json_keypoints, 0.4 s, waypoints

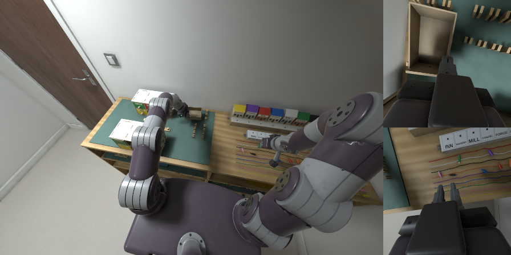R 414 -302 216, 45 0 -89, 0 -100 0, 18. L 652 174 76, 26 -33 -91, -97 -9 -24, 2. Base. Camera 16 14 824, 58 12 -81, 20 -98 0
{"right": {"points": [360.3, -301.8, 323.3, 414.0, -282.5, 216.0, 414.0, -320.6, 216.0]}, "left": {"points": [621.5, 214.0, 184.6, 641.6, 172.9, 73.2, 663.0, 174.8, 78.5]}, "base": [0.0, 0.0, 0.000]}

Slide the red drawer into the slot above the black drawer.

{"right": {"points": [359.8, -301.7, 323.7, 413.7, -282.5, 216.5, 413.7, -320.6, 216.5]}, "left": {"points": [483.5, 248.7, 227.1, 486.7, 188.0, 123.2, 505.1, 195.6, 121.2]}, "base": [0.0, -0.1, 0.000]}
